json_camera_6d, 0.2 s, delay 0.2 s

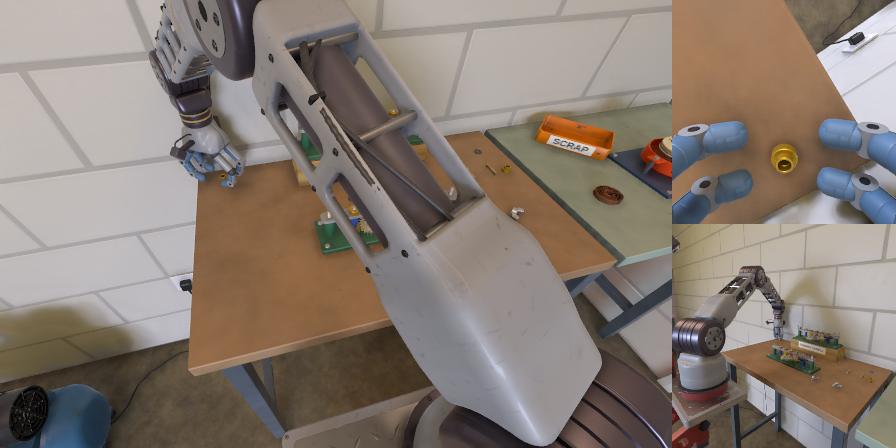R -279 -109 749, 0 67 74, -95 -23 22, 44, tips 18 -30 131, 18 30 131, -18 30 130, -18 -30 130. Base. Head -15 48. Camera 497, 0 -68 -74
{"arm": {"position": [-0.279, -0.109, 0.749], "rotation": [-0.319, 0.701, -0.638, -0.948, -0.233, 0.218], "gripper": 0.044, "thumb": [0.018, -0.030, 0.131], "index": [0.018, 0.030, 0.131], "middle": [-0.018, 0.030, 0.130], "ring": [-0.018, -0.030, 0.130]}, "base": [0.000, 0.000, 0.000], "head": [-0.265, 0.829]}

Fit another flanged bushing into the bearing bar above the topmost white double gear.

{"arm": {"position": [-0.280, -0.096, 0.758], "rotation": [-0.319, 0.699, -0.640, -0.948, -0.238, 0.212], "gripper": 0.027, "thumb": [0.018, -0.020, 0.131], "index": [0.018, 0.021, 0.131], "middle": [-0.018, 0.021, 0.130], "ring": [-0.018, -0.020, 0.130]}, "base": [0.000, 0.000, 0.000], "head": [-0.265, 0.829]}
